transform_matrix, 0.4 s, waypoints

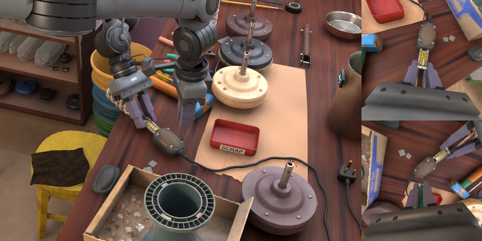R 537 46 106, 0 0 -100, -45 90 0, 13. L 431 100 21, 53 -36 -76, -56 -83 0, 25. Camera 642 -720 782, -11 74 -66, 97 23 9
right matrix: -0.895 -0.445 0.001 0.537 -0.445 0.895 0.002 0.046 -0.002 0.001 -1.000 0.106; gripper: 0.013
left matrix: 0.631 -0.564 0.532 0.431 -0.432 -0.826 -0.363 0.100 0.644 -0.001 -0.765 0.021; gripper: 0.025

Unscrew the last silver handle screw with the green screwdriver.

right matrix: -0.404 -0.915 -0.001 0.537 -0.915 0.404 0.004 0.046 -0.003 0.003 -1.000 0.102; gripper: 0.000
left matrix: 0.631 -0.565 0.531 0.432 -0.433 -0.825 -0.363 0.101 0.643 -0.001 -0.766 0.020; gripper: 0.000
